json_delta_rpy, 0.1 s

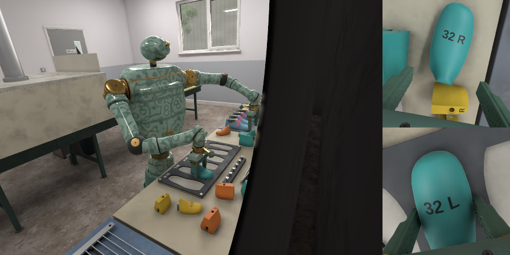R 429 -18 29, 0 0 -100, 25 -97 0, 70. L 371 539 98, 0 0 -100, -16 99 0, 87. Base. Camera 1086 -598 625, -72 59 -37, 65 76 -6

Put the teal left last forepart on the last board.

{"right": {"grip": 0.77}, "left": {"position": {"x": -7.0, "y": -1.1, "z": -10.6}, "rotation": {"roll": 0.0, "pitch": 0.0, "yaw": -0.2}}}
